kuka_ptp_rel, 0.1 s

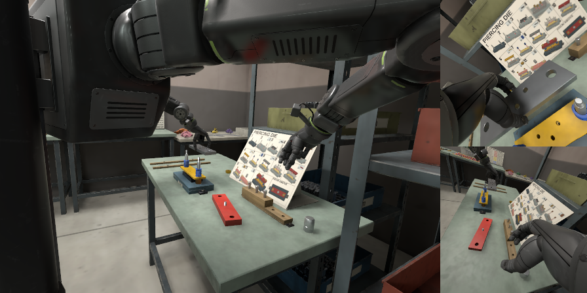R joints 101 83 -117 117 113 -39 -10, 424 -258 230, -21 31 -93, 82 57 0, 40, tips 12 13 105, 20 65 106, 5 66 106, -8 34 55, -17 33 50. L joints 99 50 -124 91 75 -28 32, 600 243 178, 1 0 -100, -93 38 -1, 50, tips 13 -9 105, 21 -71 106, 5 -71 105, -8 -34 48, -18 -34 44. Torso joints 830. Base. Camera -130 -477 372, 76 63 -18, 64 -77 4

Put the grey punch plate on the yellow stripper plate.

R: PTP_REL {A1 0.02, A2 -0.03, A3 0.02, A4 -0.06, A5 0.08, A6 -0.05, A7 -0.04}
R: GRIP(40.2)
L: PTP_REL {A1 -0.95, A2 2.40, A3 1.71, A4 2.01, A5 -1.35, A6 -1.21, A7 -0.24}
L: GRIP(35.3)
